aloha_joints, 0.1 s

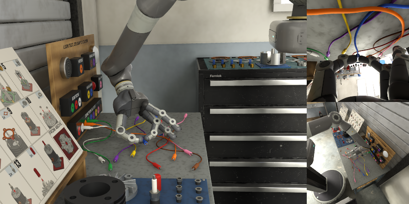R joints -29 82 -42 80 -73 -104 -40, 538 155 36, -45 49 -75, -82 -57 12, 2, tips 0 -14 159, 30 106 172, 0 11 162, -30 106 171. Torso joints 902. Base. Camera 275 1131 411, 22 -94 -24, -97 -22 -3
[-0.513, 1.437, -0.725, 1.389, -1.270, -1.815, -0.698, 0.02, 0.000, -0.014, 0.159, 0.030, 0.106, 0.172, 0.000, 0.011, 0.162, -0.030, 0.106, 0.171, 0.902, 0.000, 0.000, 0.000]

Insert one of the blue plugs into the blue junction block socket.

[-0.514, 1.428, -0.725, 1.393, -1.274, -1.821, -0.694, 0.00, 0.000, 0.009, 0.141, 0.030, 0.105, 0.172, 0.000, -0.025, 0.130, -0.030, 0.098, 0.175, 0.902, 0.000, 0.000, 0.000]
